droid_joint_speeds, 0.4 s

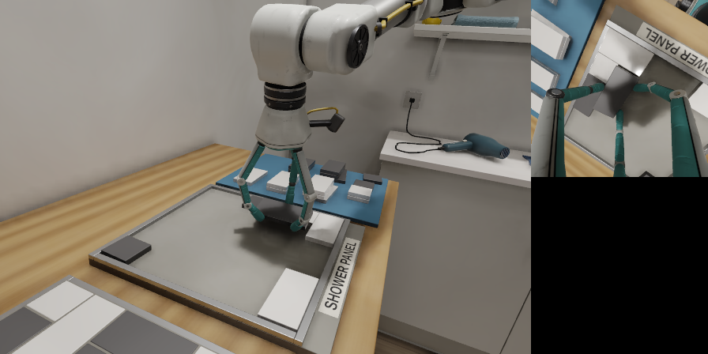R joints 94 46 -114 117 79 -81 -14, 505 -237 43, -1 -21 -98, 5 98 -21, 62, tips 0 -40 199, 31 19 199, -31 18 199. Torso joints 461. Base. Camera 373 253 303, 30 -88 -36, -93 -35 8

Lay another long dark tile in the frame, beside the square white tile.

[-0.05, 0.01, -0.01, 0.00, -0.06, 0.04, 0.02, 0.73, 0.000, 0.000, 0.000, 0.000, 0.000, 0.000, 0.000, 0.000, 0.000, 0.000, 0.000, 0.000, 0.000]
